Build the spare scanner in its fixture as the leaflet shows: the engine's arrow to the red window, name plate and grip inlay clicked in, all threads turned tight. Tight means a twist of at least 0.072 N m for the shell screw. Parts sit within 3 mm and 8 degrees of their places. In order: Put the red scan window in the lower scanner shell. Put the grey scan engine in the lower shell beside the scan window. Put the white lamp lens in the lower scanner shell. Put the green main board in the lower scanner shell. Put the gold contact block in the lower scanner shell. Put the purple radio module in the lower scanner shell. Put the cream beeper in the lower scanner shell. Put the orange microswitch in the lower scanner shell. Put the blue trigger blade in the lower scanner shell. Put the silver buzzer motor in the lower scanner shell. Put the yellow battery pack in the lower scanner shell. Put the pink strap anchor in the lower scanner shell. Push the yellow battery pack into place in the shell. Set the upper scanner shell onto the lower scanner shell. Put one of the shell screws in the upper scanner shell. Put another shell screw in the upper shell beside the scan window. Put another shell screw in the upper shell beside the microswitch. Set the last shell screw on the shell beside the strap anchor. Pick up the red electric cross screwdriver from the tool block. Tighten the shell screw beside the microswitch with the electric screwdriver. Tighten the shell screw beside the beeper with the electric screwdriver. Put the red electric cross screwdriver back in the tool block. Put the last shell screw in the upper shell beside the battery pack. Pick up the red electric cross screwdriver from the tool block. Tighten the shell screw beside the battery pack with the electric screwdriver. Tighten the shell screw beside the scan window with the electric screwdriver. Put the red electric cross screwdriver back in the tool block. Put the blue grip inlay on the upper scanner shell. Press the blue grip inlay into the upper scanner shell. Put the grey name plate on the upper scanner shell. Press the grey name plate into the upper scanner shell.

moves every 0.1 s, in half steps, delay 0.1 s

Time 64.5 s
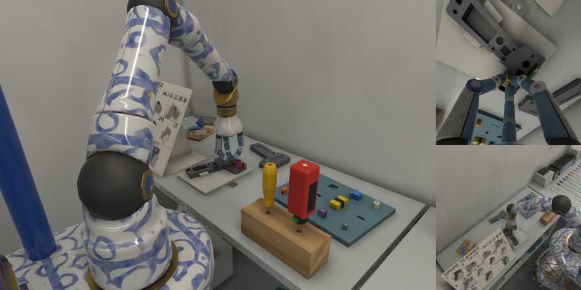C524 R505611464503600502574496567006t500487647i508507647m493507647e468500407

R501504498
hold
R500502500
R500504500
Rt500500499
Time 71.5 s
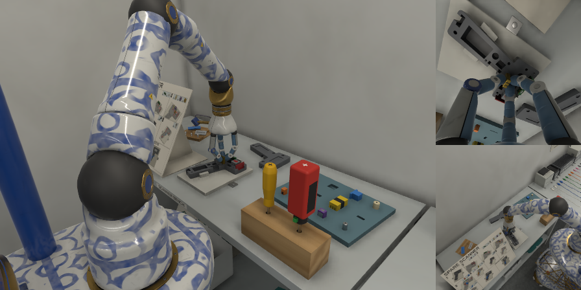C524 R500611469500600500574500567007t500486646i508507648m493507647e468503410

hold
Rt500497499
Rt500496500
Rt500495501
hold
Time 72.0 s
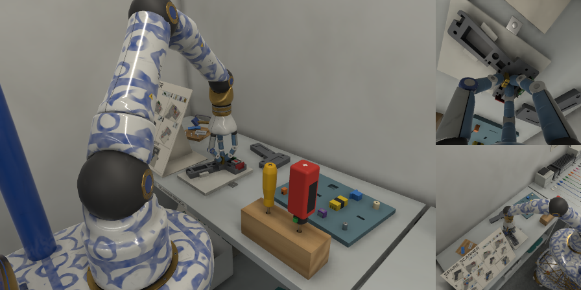C524 R500611469500600500574500567010t500481645i508506647m493507647e468503410

hold
hold
hold
R500496500500496500500
R499492502501490498500t500499501
R499490502501488498500
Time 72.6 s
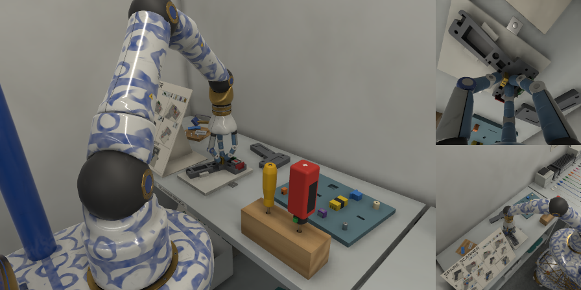C524 R500611469500600500572500569012t500478646i508505647m493507647e468503410

R499492502500490500500
hold
R502498501500498500500
hold
hold
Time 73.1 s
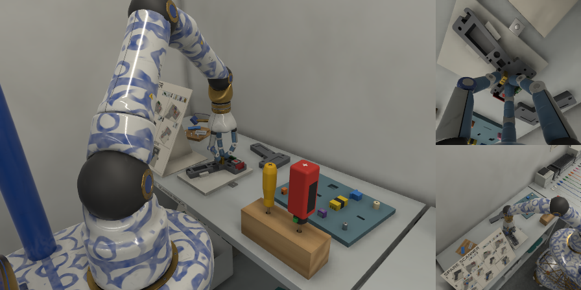C524 R500610469500600500568500573012t500477647i508505647m493507647e468502409

Rt500498500i499499499m500497500
hold
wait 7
R499500497500504500500
R497502496501506498500
R496502496
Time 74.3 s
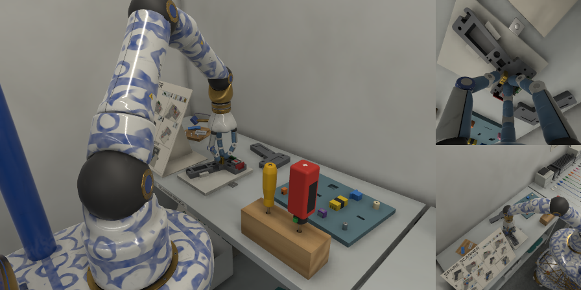C524 R500610469500600500569500573012t500475647i507505647m492504647e468502409

R496502496
R497500496
hold
hold
hold
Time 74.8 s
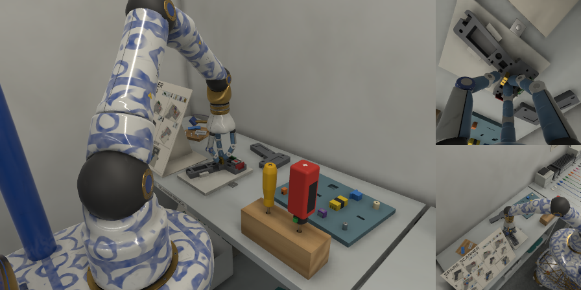C524 R499610468501600500570499572012t500475647i507505647m492504647e467502409

Rt500503501
hold
hold
Rt500505500
Rt500505500
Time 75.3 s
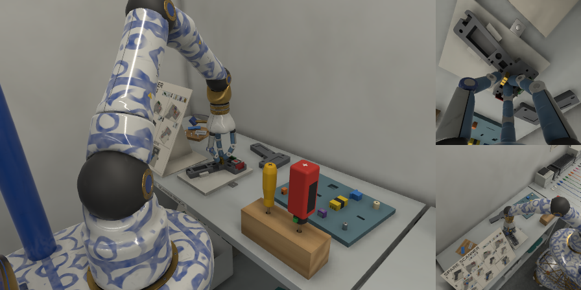C524 R499610468501600500570499572010t500478648i507505647m492504647e467502409

Rt500506499
Rt500506499
Rt500507498i500499500m502500499
Rt500508497i500498500
Rt500509496i499497500m503499498
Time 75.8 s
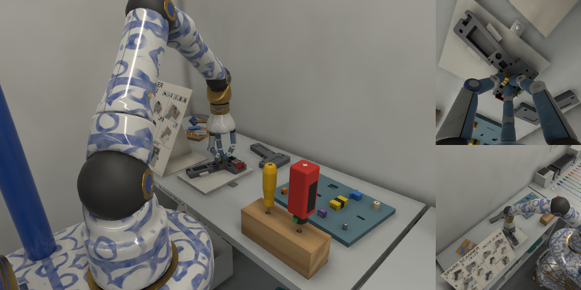C524 R499610468501600500570499572007t500484648i507505647m492505647e467502409

Rt500509496i498495499m503497498
Rt500509496i497494498m503494498
Ri497493497m503493497
R500492500
R503486499
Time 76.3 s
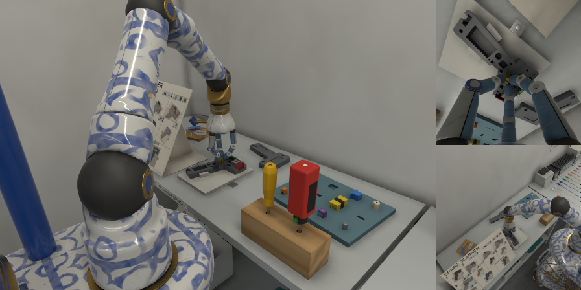C524 R499610468501600500570499572006t500486647i508505648m493506647e467502409

R511488492500504500500
R521494486500506500500
R523498485500506500500
R521500486500506500500
R513502491
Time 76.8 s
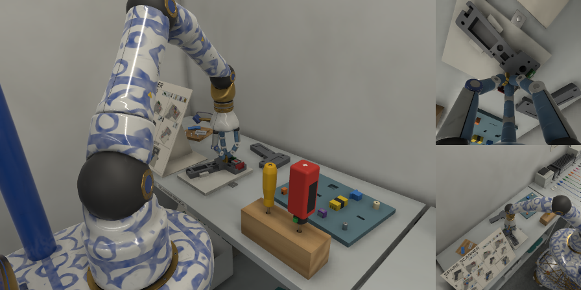C524 R503608466501600500572499569005t500486647i508505647m493506647e468500407

R506506496
R501508498
R500506500
hold
hold
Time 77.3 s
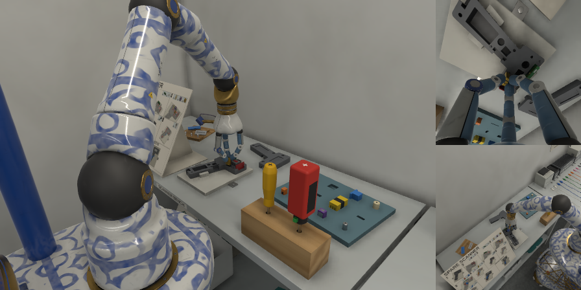C524 R505609465501600500573499568005t500486647i508505647m493506647e469501407

R498500499
hold
hold
hold
R503500499500504500500
R503502499500508500500
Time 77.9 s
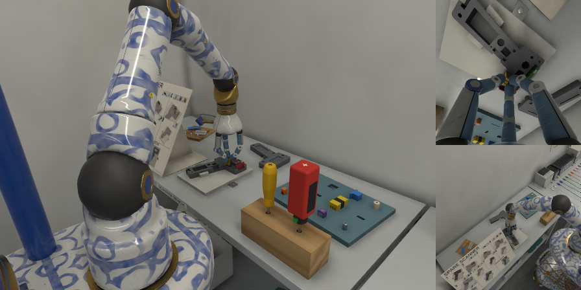C524 R504609465501600500573499568005t500486647i508505647m493506647e469501407

R503502499500510500500
R503502499500508500500
R501500498500504500500
R500500500500502500500
hold
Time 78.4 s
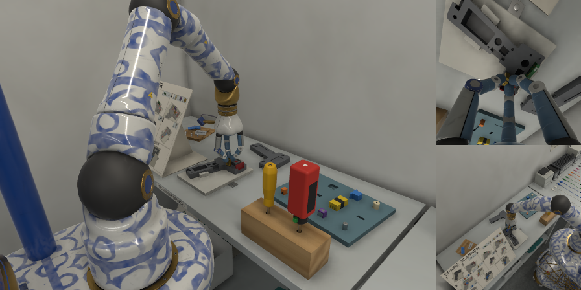C524 R505610465501600500578499563005t500486647i508505647m493506647e469501408

hold
hold
R501498498500502500500
R503498499500504500500
R502500501
hold
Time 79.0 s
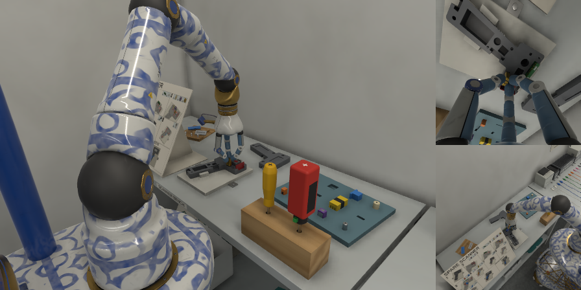C524 R505610465501600500579499561005t500486647i508505647m493506647e469501408

hold
hold
R500500500
hold
R502500501
hold
R500500500
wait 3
R500500500
R500502500
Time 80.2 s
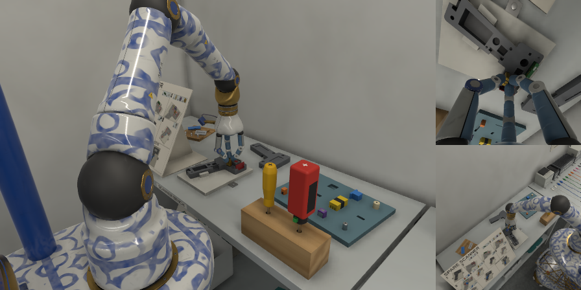C524 R505610465501600500579499561005t500486647i508505647m493506647e469501408

hold
R500504500
R500504500
hold
hold
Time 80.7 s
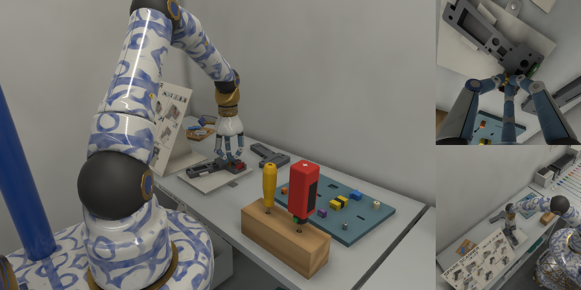C524 R505611465501600500579499561005t500486647i508505647m493506647e469502408

Rm502496498
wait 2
Ri498495498
hold
Rt500497499i501500499m497498500
Rm495497500
Rt500497499
Rt500496499i501500500m496498500
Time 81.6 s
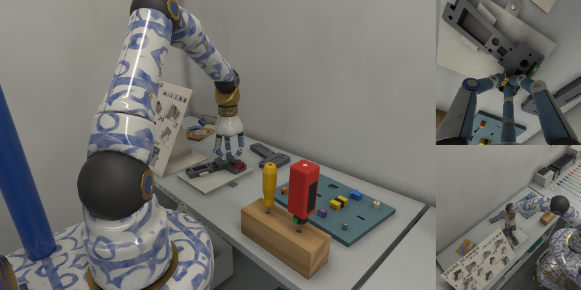C524 R505611465501600500579499561009t500482647i508505647m491504646e469502408

Rt500496499
Rm500501501
Rt500494500m503502500
Rt500496501m505503500
Rm505503500
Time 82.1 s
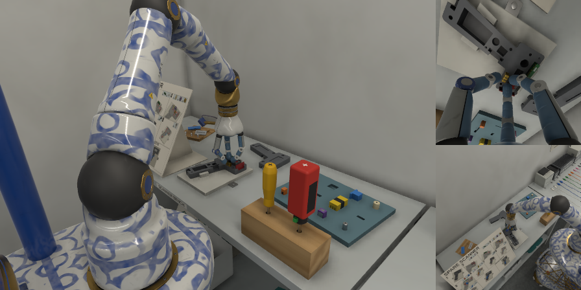C524 R505611465501600500579499561014t500476646i509505647m490504647e469502408

Rm502501500
Rm500499500
Rm497498500
Rm496497500
hold
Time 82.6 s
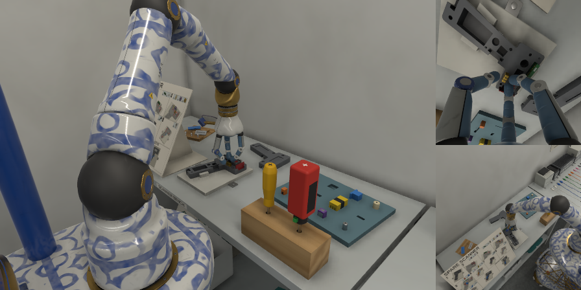C524 R505611465501600500579499561014t500475647i509505647m492505646e469502408

R500492500t500486495i509505487m491506487
R501474498t500490490i509505486m492507486
R512464486500510500500t500496486
R535470457500530500500t500505490
R554482435500548500500t500507495e506478474
